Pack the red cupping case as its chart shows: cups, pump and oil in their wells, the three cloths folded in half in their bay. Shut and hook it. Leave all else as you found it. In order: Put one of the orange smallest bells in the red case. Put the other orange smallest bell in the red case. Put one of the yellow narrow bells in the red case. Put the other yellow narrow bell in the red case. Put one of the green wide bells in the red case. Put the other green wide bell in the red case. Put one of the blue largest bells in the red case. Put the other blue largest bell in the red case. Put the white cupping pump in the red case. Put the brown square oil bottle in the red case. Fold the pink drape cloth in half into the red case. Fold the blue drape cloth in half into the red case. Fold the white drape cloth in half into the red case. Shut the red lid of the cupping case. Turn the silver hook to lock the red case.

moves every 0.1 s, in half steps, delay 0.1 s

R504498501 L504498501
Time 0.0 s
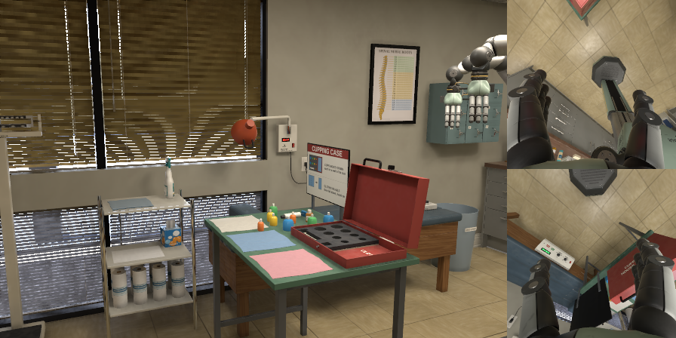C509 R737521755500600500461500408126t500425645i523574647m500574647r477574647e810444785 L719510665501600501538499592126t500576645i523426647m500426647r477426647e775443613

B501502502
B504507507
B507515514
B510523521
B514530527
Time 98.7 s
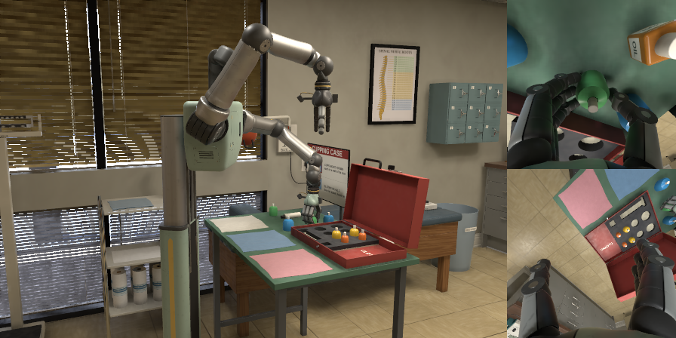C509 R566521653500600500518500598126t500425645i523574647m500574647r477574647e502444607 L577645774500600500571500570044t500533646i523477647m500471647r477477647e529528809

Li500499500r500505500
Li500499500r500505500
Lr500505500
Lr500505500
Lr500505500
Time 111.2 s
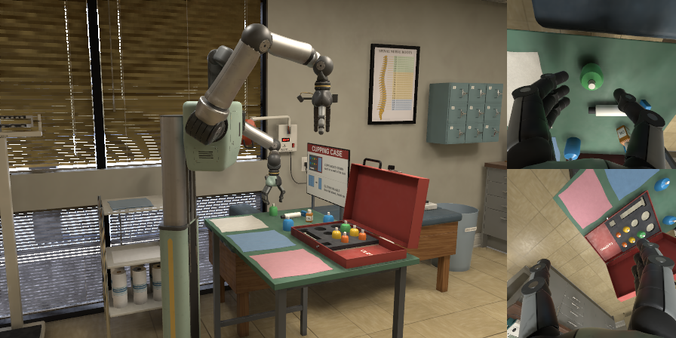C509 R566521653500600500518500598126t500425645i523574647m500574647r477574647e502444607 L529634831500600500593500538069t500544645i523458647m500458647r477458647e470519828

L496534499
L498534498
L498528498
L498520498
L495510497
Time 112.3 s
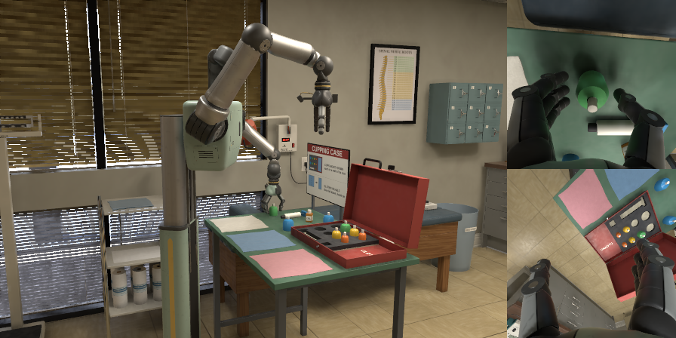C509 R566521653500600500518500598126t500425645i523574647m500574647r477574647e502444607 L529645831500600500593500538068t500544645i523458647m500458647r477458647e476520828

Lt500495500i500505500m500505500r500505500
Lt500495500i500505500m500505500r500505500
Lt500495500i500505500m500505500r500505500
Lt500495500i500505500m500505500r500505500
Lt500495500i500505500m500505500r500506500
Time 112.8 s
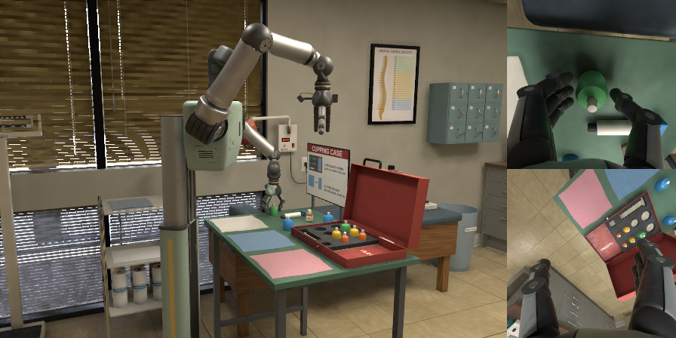C509 R566521653500600500518500598126t500425645i523574647m500574647r477574647e502444607 L529645831500600500593500538053t500537645i523466647m500466647r477466647e476520828

Lt500495500i500505500m500505500r500506500
Lt500495500i500505500m500506500r500506500
Lt500495500i500505500m500506500r500506500
Lt500499500i500506500m500501500r500506500
Li500506500r500506500
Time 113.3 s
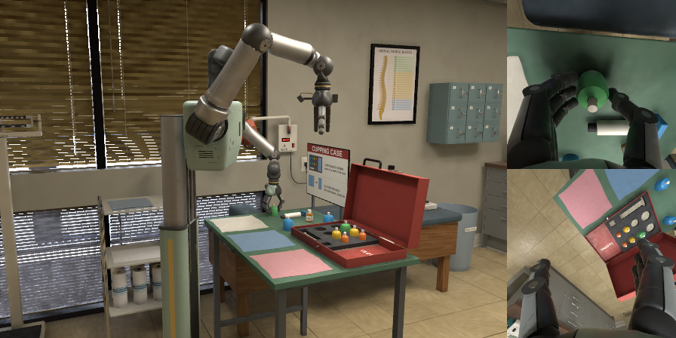C509 R566521653500600500518500598126t500425645i523574647m500574647r477574647e502444607 L529645831500600500593500538044t500532645i523473647m500470647r477474647e476520828

Li500506500r500506500
Li500506500r500506500
Li500506500r500506500
Li500500499r500506499
Li500500499r500506499
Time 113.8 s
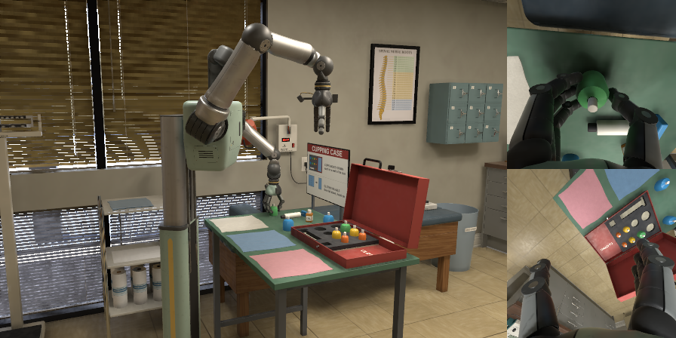C509 R566521653500600500518500598126t500425645i523574647m500574647r477574647e502444607 L529645831500600500593500538045t500533645i523479647m500470647r477482647e476520828

Lr500506499
Lr500505500
Lt500495499i500502500m500503499r500501500
Lt500491498i500504499m500505499r500502499
hold
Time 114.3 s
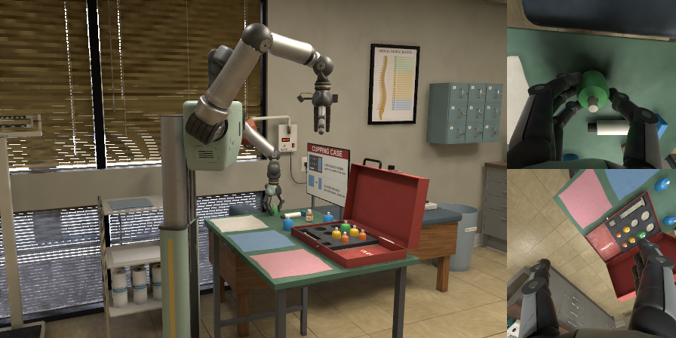C509 R566521653500600500518500598126t500425645i523574647m500574647r477574647e502444607 L529645831500600500593500538044t500532645i523478647m500471647r477486647e476520828

Lt500491498i500505499m500505499r500503498
hold
Lm500506499r500504499
Lt500491498
L498496498
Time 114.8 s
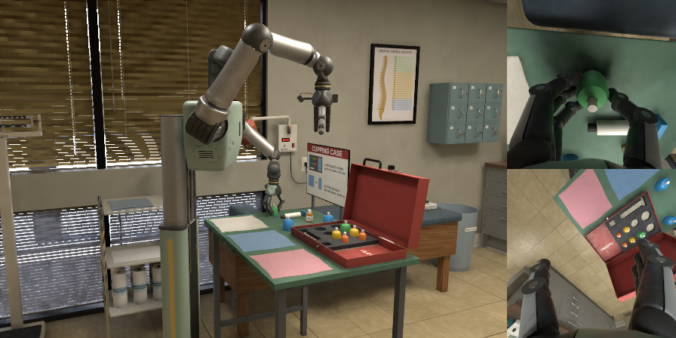C509 R566521653500600500518500598126t500425645i523574647m500574647r477574647e502444607 L529645832500600500593500538043t500531645i523479647m500471647r477486646e476520828

L498486498
L498474498t500490498
L498460498i500505499
L498450498
L498442498i500506498m500506499r500504498
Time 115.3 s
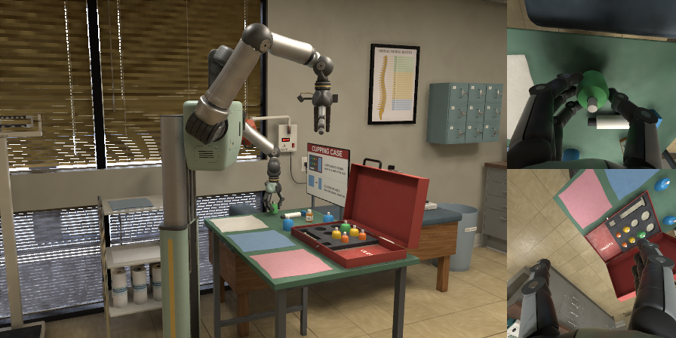C509 R566521653500600500518500598126t500425645i523574647m500574647r477574647e502444607 L529638832500600500593500538042t500531645i523479647m500471647r477487647e471519828

L498440498t500489497m500507498r500505498
L499442496
L502446491
L508454482m500507499
L518466468
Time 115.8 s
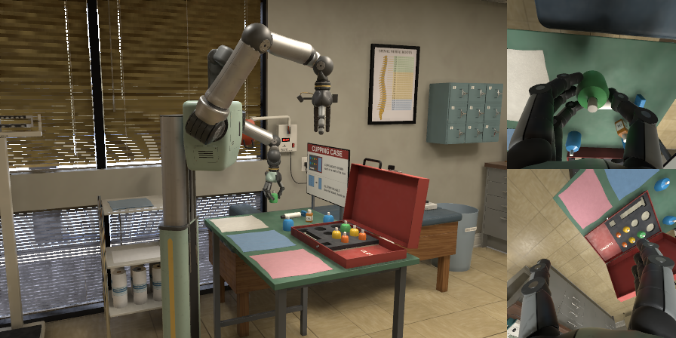C509 R566521653500600500518500598126t500425645i523574647m500574647r477574647e502444607 L529624831500600500593500538042t500531645i523479647m500471647r477487646e465516828

L528480449e529508504
L538490430e542514503
L541496417
L545498415
L543500415498500500500
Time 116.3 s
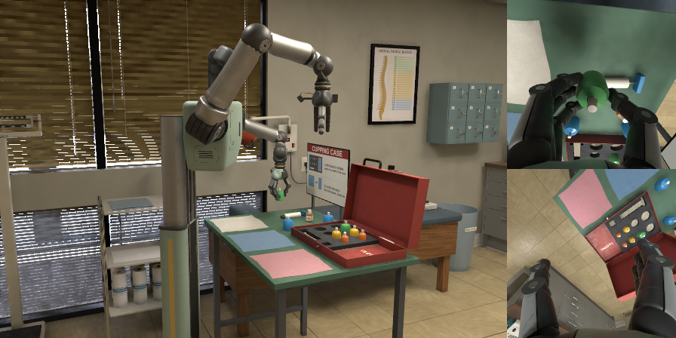C509 R566521653500600500518500598126t500425645i523574647m500574647r477574647e502444607 L539620813500600500593500538042t500531645i523479647m500471647r477487646e477518828

L543498413
L543498415
L545498415
L543496415
L545496413500500498500
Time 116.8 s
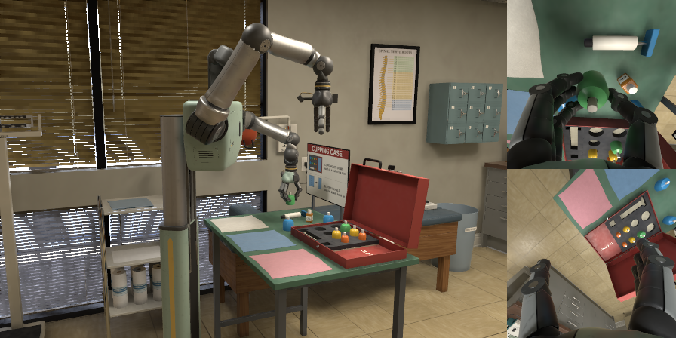C509 R566521653500600500518500598126t500425645i523574647m500574647r477574647e502444607 L552620790499600500593501538042t500531645i523479647m500471647r477487646e499518825

L543498415
L543498415
L543498417
L543498415e588496452
L543498415e585494447
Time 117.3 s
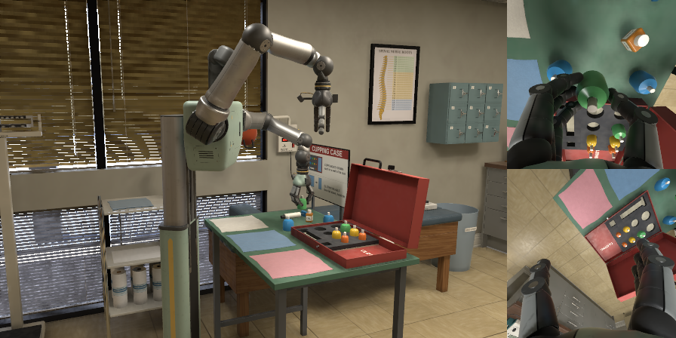C509 R566521653500600500518500598126t500425645i523574647m500574647r477574647e502444607 L565620767499600500593501538042t500531645i523479647m500471647r477487646e523519815

L545496415
L543496415498498498500
L543496415
L541498417
L540500420
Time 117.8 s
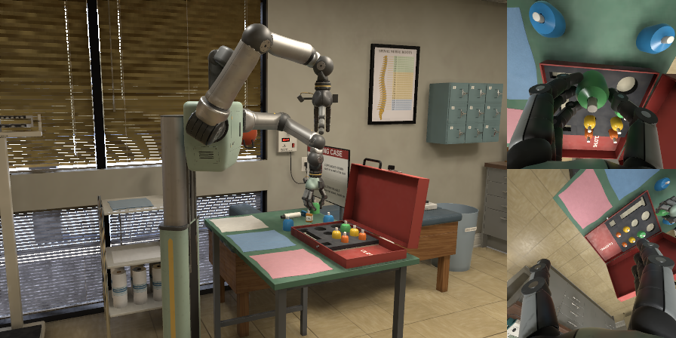C509 R566521653500600500518500598126t500425645i523574647m500574647r477574647e501444608 L577620744500600499592500539042t500531645i523479647m500471647r477487646e542520799

L534504431
L525508445
L518516459
L514524468
L509532477
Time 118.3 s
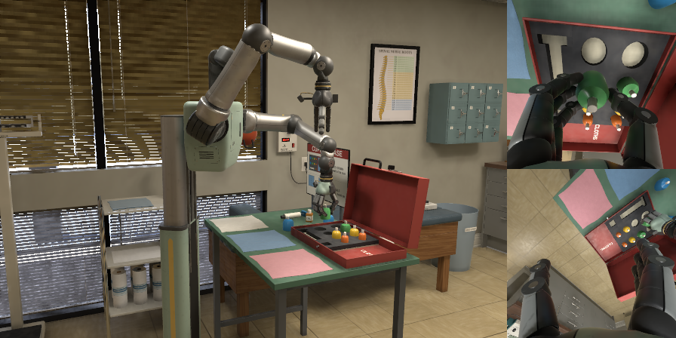C509 R566521653500600500518500598126t500425645i523574647m500574647r477574647e501444608 L586623729500600499592501539042t500531645i523479647m500471647r477487646e551523785

L508536480
L506538482
L506536482
L505530485
L503520487
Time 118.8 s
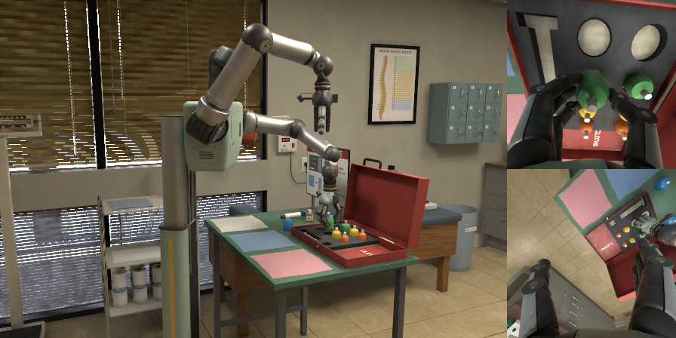C509 R566521653500600500518500598126t500425645i523574647m500574647r477574647e501444608 L588632724500600499592500539042t500531645i523479647m500471647r477487646e553528780

L499510494
hold
R496498499
hold
hold
L496500499
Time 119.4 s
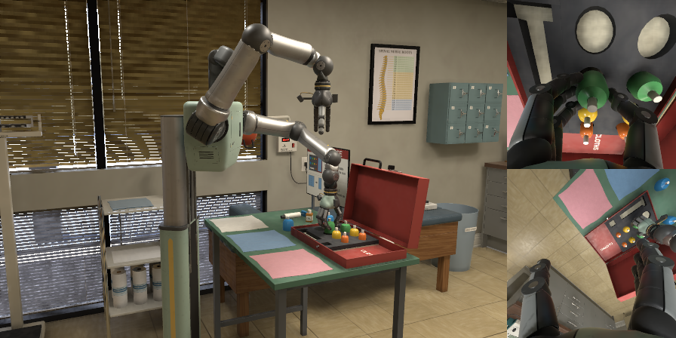C509 R566521653500600500518500598126t500425645i523574647m500574647r477574647e501444608 L589636723500600499592500539042t500531645i523479647m500471647r477487646e554530778

L494502499
L494504499
L496506499e504498491
L498508498
L498510498
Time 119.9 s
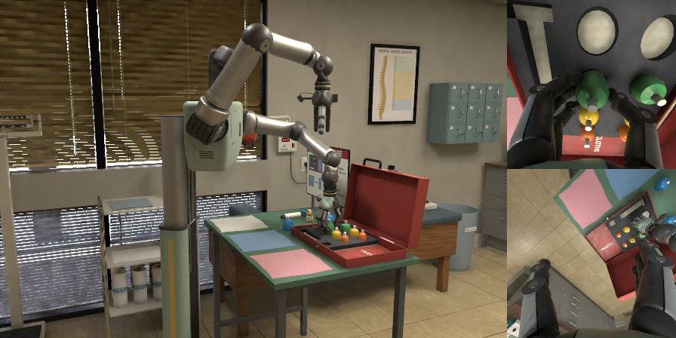C509 R566521653500600500518500598126t500425645i523574647m500574647r477574647e501444607 L588637723500600499592500539042t500531645i523479647m500471647r477487646e554530778

L496512499
L498512498
L498508500
L498504500
hold
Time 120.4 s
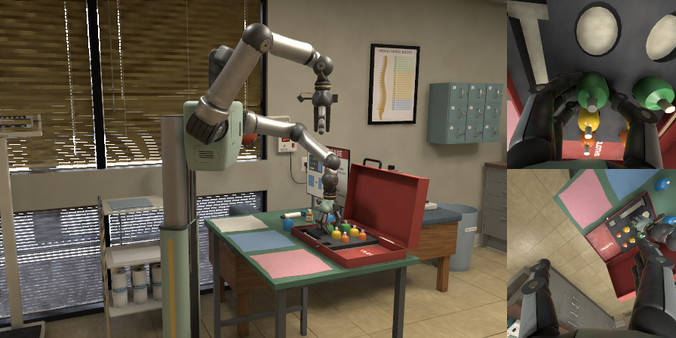C509 R566521653500600500518500598126t500425645i523574647m500574647r477574647e502444607 L588640723500600499592500538042t500531645i523479647m500471647r477487646e554531777

hold
L498498498
hold
Lt500492499m500505499r500504499
Lt500497500i500502500m500502500r500501500
Lt500501500i500499500m500499500r500499500
hold
Lt500501500i500499500m500499500r500499500
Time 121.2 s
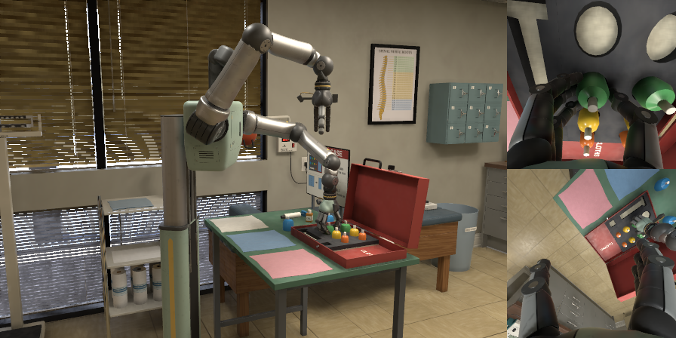C509 R566521653500600500518500598126t500425645i523574647m500574647r477574647e502444607 L588641723500600499592500539045t500533645i523478647m500470647r477486647e554532777

Li500499500m500499500r500499500
Lt500503500i500497500m500497500r500496500
Lt500507500i500490500m500494500r500490500
Lt500509500i500486500m500492500r500485500
Lt500506500i500489500m500495500r500484500
Lt500502500i500494500m500498500r500487500
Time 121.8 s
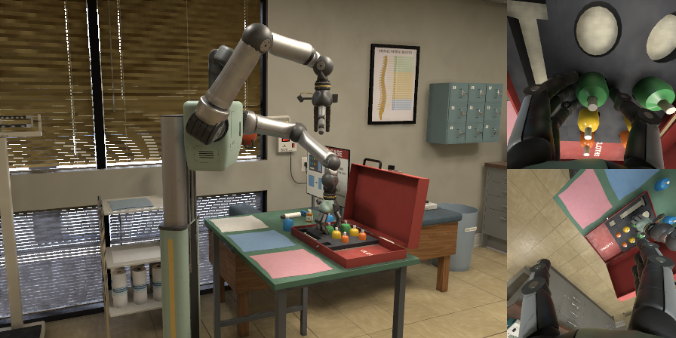C509 R566521653500600500518500598126t500425645i523574647m500574647r477574647e502444607 L588641723500600499592500538058t500539645i523467647m500464647r477475647e554532777

Lt500499500m500501500
Lt500498500
Lt500497500
hold
hold
hold
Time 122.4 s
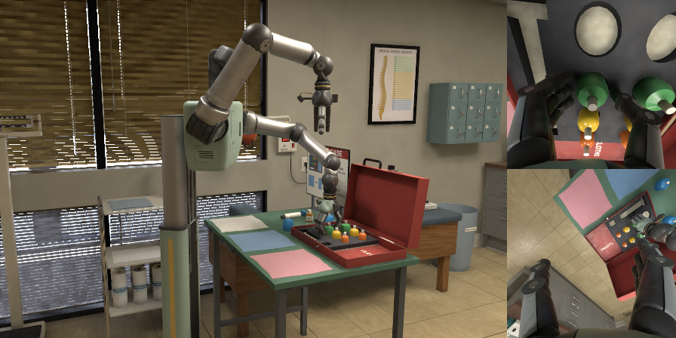C509 R566521653500600500518500598126t500425645i523574647m500574647r477574647e502444607 L588641723500600499592500539057t500538645i523464647m500463647r477465647e554532777

L498488498t500503500i500496500m500497500r500496500
L498476498t500507500i500493500m500493500r500492500
L498462498t500510500i500490500m500490500r500489500
L498452500t500509500
L498444500
L498442502
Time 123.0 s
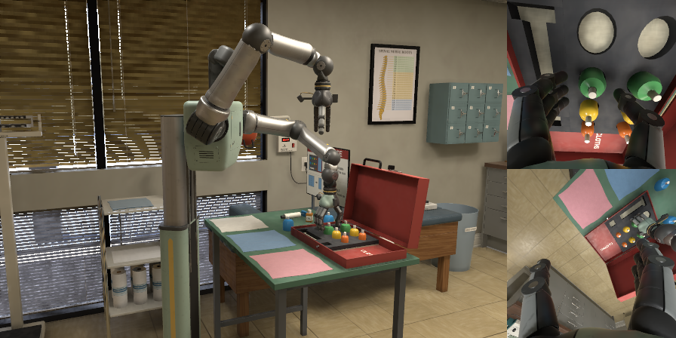C509 R566521653500600500518500598126t500425645i523574647m500574647r477574647e502444607 L588632723500600499592500538074t500546645i523455647m500454647r477454647e554527780

L503448512
L504458526502500502500
L506470548
L510480565
L513488581
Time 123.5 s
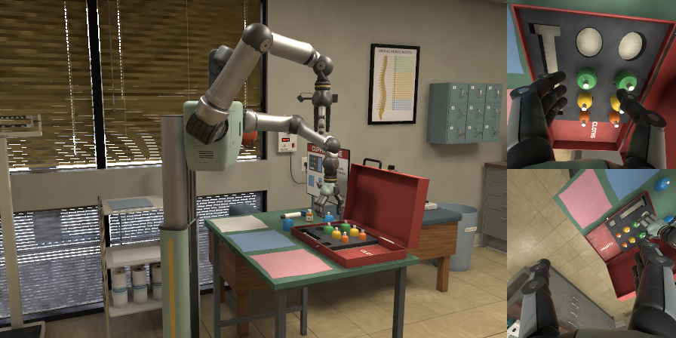C509 R566521653500600500518500598126t500425645i523574647m500574647r477574647e502444607 L590621729500600500592500539077t500548645i523454647m500454647r477453647e552522785

L514492591500502500500e474488542
L514492595e474488540
L516492593502500500500e475490534
L516496591
L515502587
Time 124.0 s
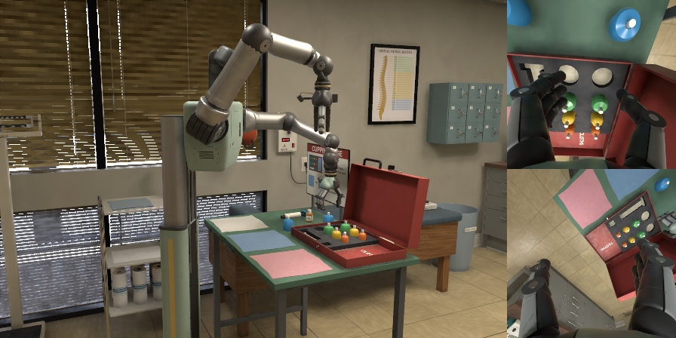C509 R566521653500600500518500598126t500425645i523574647m500574647r477574647e501444607 L594619754500600500593500538077t500548645i523454647m500454647r477453647e543518797

L511512581
L509520570
L508520556
L505518544
L502514530
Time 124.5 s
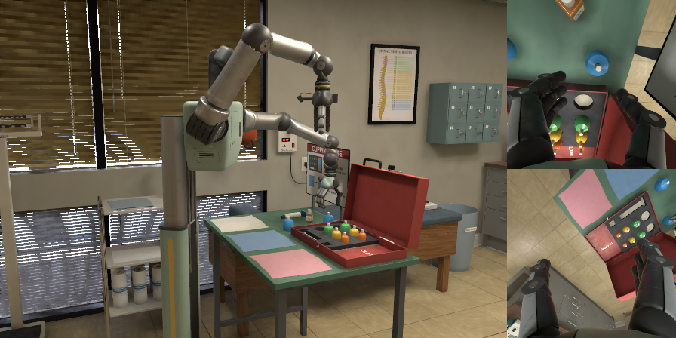C509 R566521653500600500518500598126t500425645i523574647m500574647r477574647e501444607 L598624776500600500593500538077t500548645i523454647m500454647r477453647e538520803

L502510520
L500504510
hold
hold
hold
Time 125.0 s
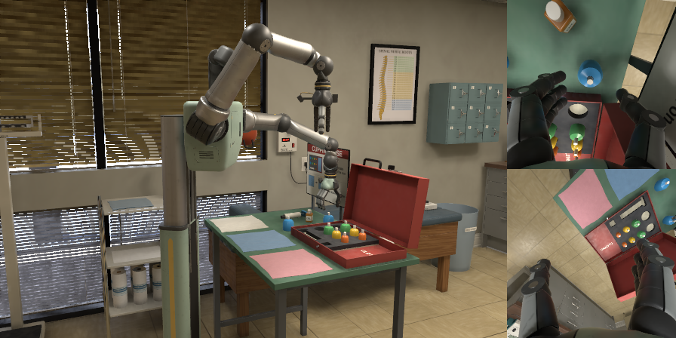C509 R566521653500600500518500598126t500425645i523574647m500574647r477574647e501444607 L599626780500600500592500538077t500548645i523454647m500454647r477453647e537521803

L497506497
L495518497
L495532497
L495540497
L496542499
L498538498500500500500
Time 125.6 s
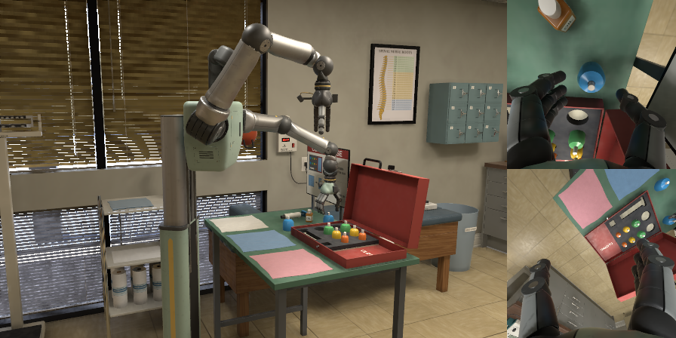C509 R566521653500600500518500598126t500425645i523574647m500574647r477574647e501444607 L598633780500600500592500538077t500548645i523454647m500454647r477453647e538524802

L498536498
L497534497
L496528499
L496522499
L498510498
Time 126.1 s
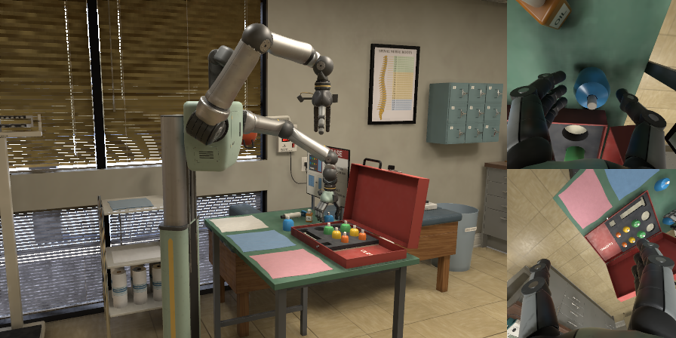C509 R566521653500600500518500598126t500425645i523574647m500574647r477574647e501444607 L598644780500600500592500538077t500548645i523454647m500454647r477453647e540530799

hold
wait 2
Lt500498500i500501500m500501500r500502500
Lt500495500i500504500m500504500r500505500
hold
Li500505500m500504500r500505500
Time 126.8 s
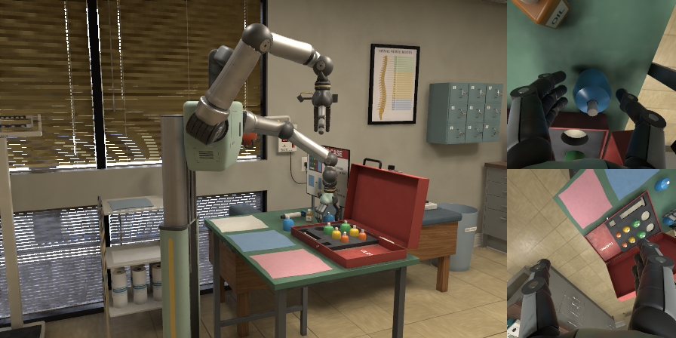C509 R566521653500600500518500598126t500425645i523574647m500574647r477574647e501444607 L598645780500600500593500538073t500546645i523456647m500455647r477456647e540530799

Lt500497500i500505500m500504500r500505500
Lt500496500i500505500m500505500r500505500
Lt500496500i500505500m500505500r500505500
Lt500495500i500505500m500505500r500505500
Lt500495500i500505500m500505500r500505500
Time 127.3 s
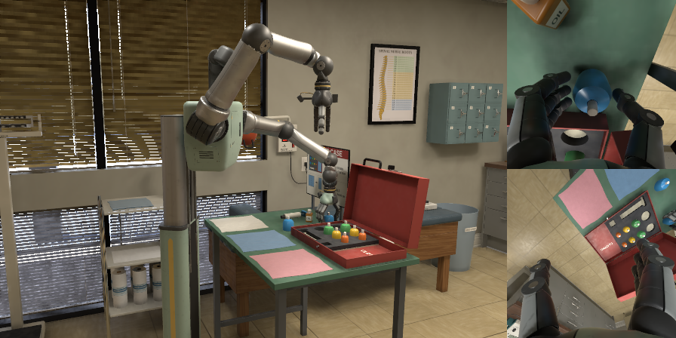C509 R566521653500600500518500598126t500425645i523574647m500574647r477574647e501444607 L598645780500600500593500538062t500541645i523462647m500462647r477463647e540530799

Lt500495500i500505500m500505500r500505500
Lt500495500i500505500m500506500r500505500
Lt500495500i500506500m500506500r500505500
Lt500500499i500506500m500501500r500505500
Li500506500r500505500
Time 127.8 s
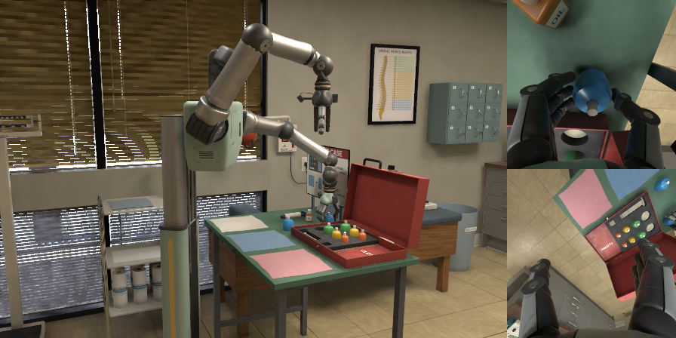C509 R566521653500600500518500598126t500425645i523574647m500574647r477574647e501444607 L598645780500600500593500538052t500536645i523470647m500466647r477470647e540530799

Li500506500r500505500
Li500506500r500505500
Li500503499r500505500
Li500500499r500505500
Lr500505500
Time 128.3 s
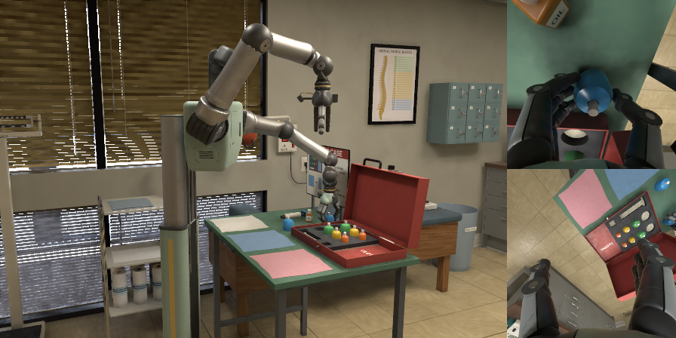C509 R566521653500600500518500598126t500425645i523574647m500574647r477574647e501444607 L598645780500600500592500538054t500538645i523475647m500466647r477477647e540530799

Lr500505500
Lr500502500
Lt500496500i500502500m500503499r500501499
Lt500491499i500504499m500505499r500503498
Lt500488498i500506499m500507499r500505498
Lm500506499
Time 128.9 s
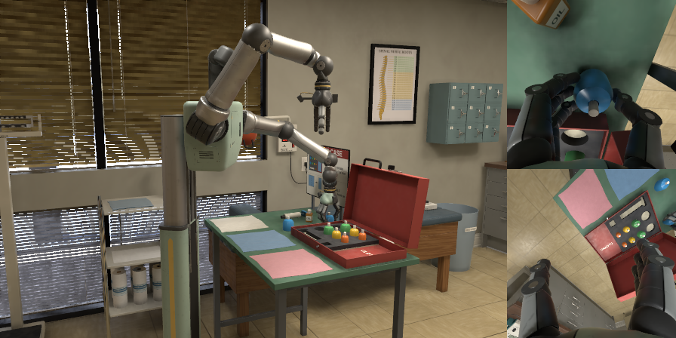C509 R566521653500600500518500598126t500425645i523574647m500574647r477574647e501444607 L598645780500600500593500538051t500537645i523475646m500467647r477480646e540530799

Lt500489498i500506499m500507499r500506499
hold
hold
L498486498
L498474498e502484502
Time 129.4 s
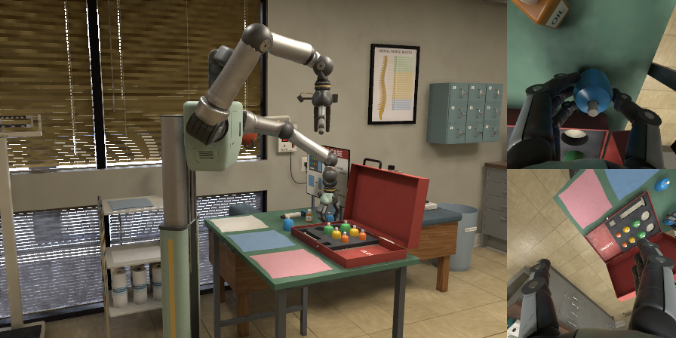C509 R566521653500600500518500598126t500425645i523574647m500574647r477574647e501444607 L598645780500600500593500538051t500536644i523476647m500468647r477481647e540530799

L500458498
L500446498
L498438500
L498436498
L499440494
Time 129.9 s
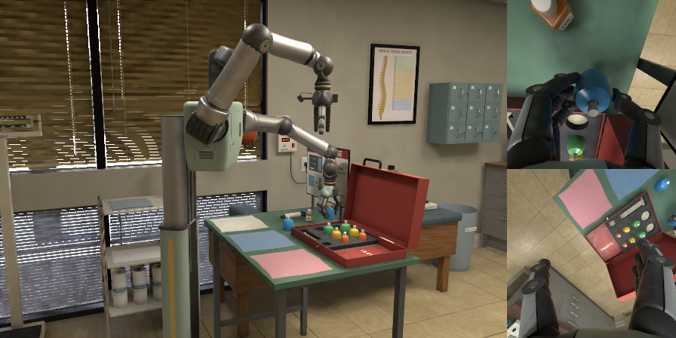C509 R566521653500600500518500598126t500425645i523574647m500574647r477574647e501444607 L598632780500600500592500538051t500536644i523476647m500468647r477481647e538522803

L500446490
L501454477
L504466460
L507482437
L509492420
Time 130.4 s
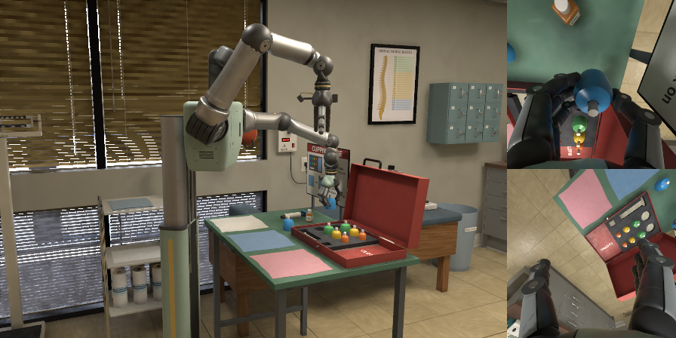C509 R566521653500600500518500598126t500425645i523574647m500574647r477574647e501444607 L599621775500600500592500538051t500536644i523476647m500468647r477481647e538519803

L510502422e539500455
L506510435
L504516452
L501524465
L502530471500502498500
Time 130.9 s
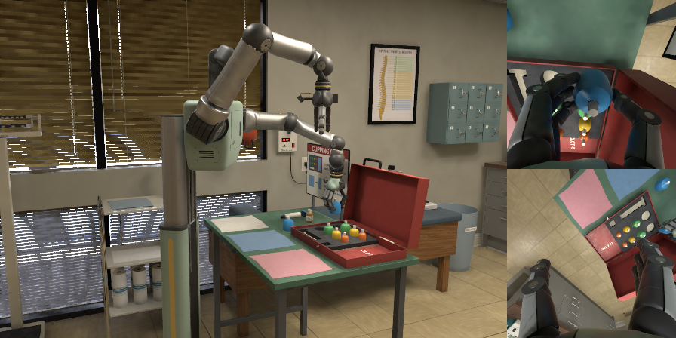C509 R566521653500600500518500598126t500425645i523574647m500574647r477574647e502443607 L602622757499600501592501538050t500536644i523476647m500468647r477481647e546520793

L501536475
L499538478
L500538480
L501530484
L499522488
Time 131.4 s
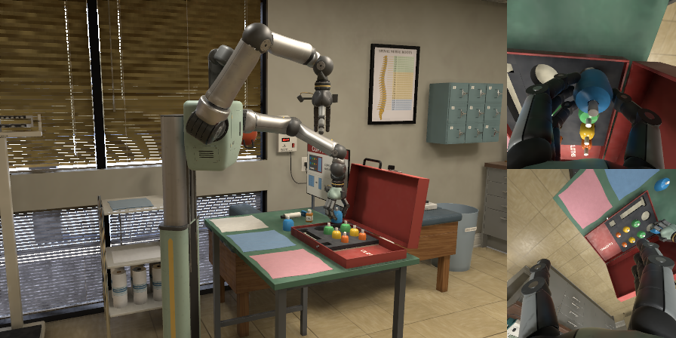C509 R566521653500600500518500598126t500425645i523574647m500574647r477574647e502443607 L603634750500600500593500537050t500536644i523476647m500468647r477481647e550527786

L499510494
hold
hold
hold
L495498497
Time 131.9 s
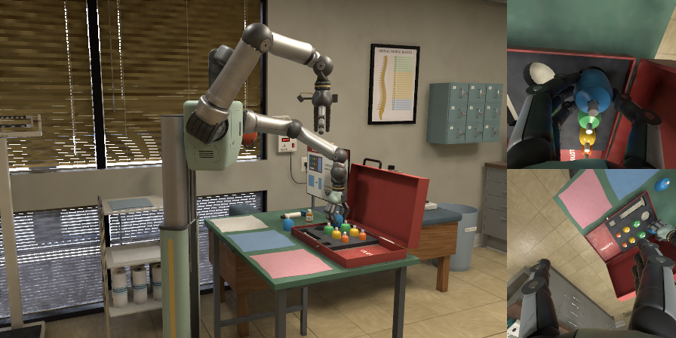C509 R566521653500600500518500598126t500425645i523574647m500574647r477574647e502443607 L603636749500600500593500537050t500536644i523476647m500468647r477481647e550528786

L495500497
L496504499
L496506499
L496506499
L498508498
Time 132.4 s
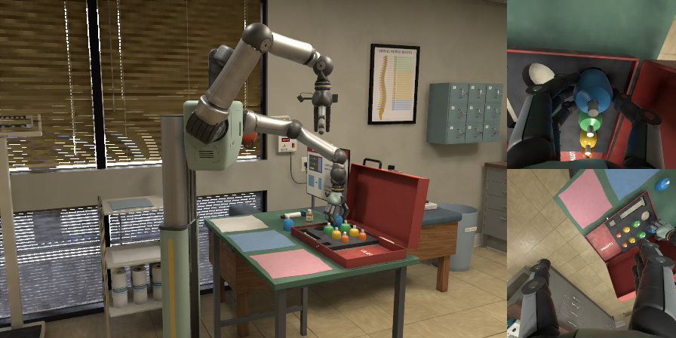C509 R566521653500600500518500598126t500425645i523574647m500574647r477574647e502443607 L603638749500600500593500537050t500536644i523476647m500468647r477481647e550528785

L498510498
L498510498
L498506498
L498504498
hold
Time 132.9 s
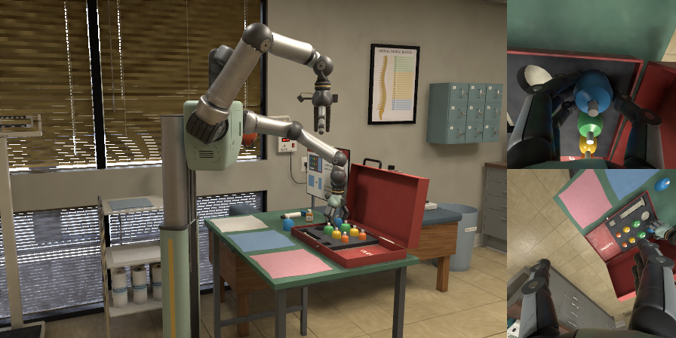C509 R566521653500600500518500598126t500425645i523574647m500574647r477574647e502443607 L603641749500600500593500537050t500536644i523476647m500468647r477481647e551530784

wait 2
Lt500494499i500503499m500503499r500502499
Lt500501500i500501500m500501500r500501500
Li500499500m500499500r500499500
Li500499500
Lt500501500i500498500m500499500r500498500
Lm500498500
Lt500505500i500494500m500495500r500494500
Lt500508500i500489500m500493500r500488500
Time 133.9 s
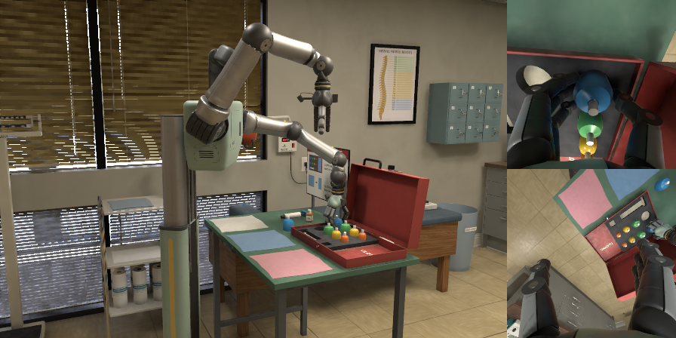C509 R566521653500600500518500598126t500425645i523574647m500574647r477574647e502443607 L603641749500600500593500537055t500539645i523473647m500466647r477478647e551530784

Lt500506500i500488500m500495500r500486500
Lt500503500m500498500r500487500
Lt500500501
Lt500498500r500495500
hold
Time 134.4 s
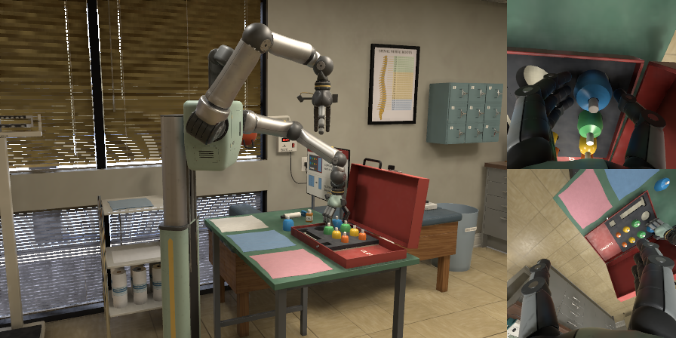C509 R566521653500600500518500598126t500425645i523574647m500574647r477574647e502443607 L603641749500600500593500537066t500544645i523461647m500461647r477463647e551530784

Lt500497500
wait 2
L498486498t500503500i500496500m500496500r500496500
L498474498t500507500i500492500m500492500r500492500
L498460498i500493500m500493500
L496450499
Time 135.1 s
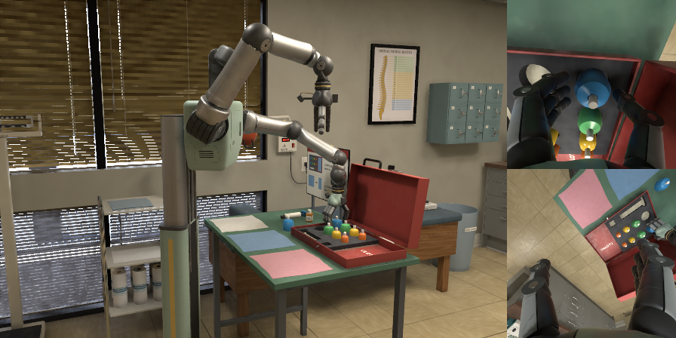C509 R566521653500600500518500598126t500425645i523574647m500574647r477574647e502443607 L603638749500600500593500537068t500544645i523458647m500458647r477458647e550529785

L496444499
L492442502
L484448501e495472513
L472456504e488474521
L449470509
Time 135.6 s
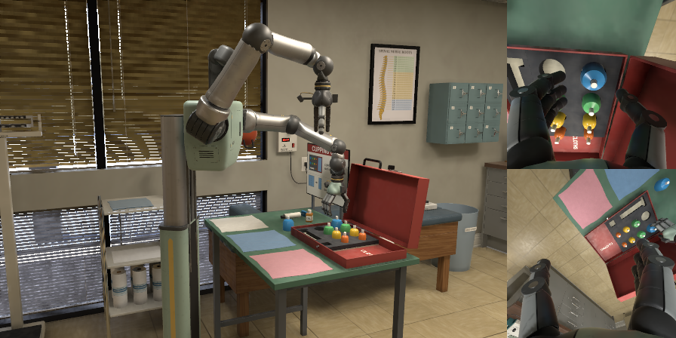C509 R566521653500600500518500598126t500425645i523574647m500574647r477574647e501444607 L600623750500600500593500537077t500548645i523453647m500454647r477453647e547520792

L427480514
L414488517
L406492518
L402492519498498500500
L401492517
